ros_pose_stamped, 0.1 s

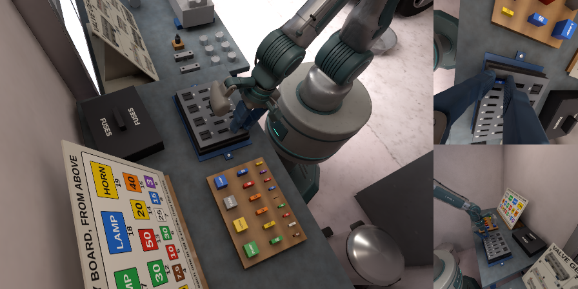R 406 124 922, 26 4 -96, 96 12 26, 21. Camera 602 475 1524, -19 -45 -88, -96 26 7
pose: {position: {x: 0.4062, y: 0.1241, z: 0.9218}, orientation: {x: 0.655, y: 0.744, z: 0.100, w: 0.087}}
gripper: {position: 0.0210}

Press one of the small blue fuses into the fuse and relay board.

pose: {position: {x: 0.4043, y: 0.1237, z: 0.9227}, orientation: {x: 0.655, y: 0.745, z: 0.097, w: 0.084}}
gripper: {position: 0.0321}
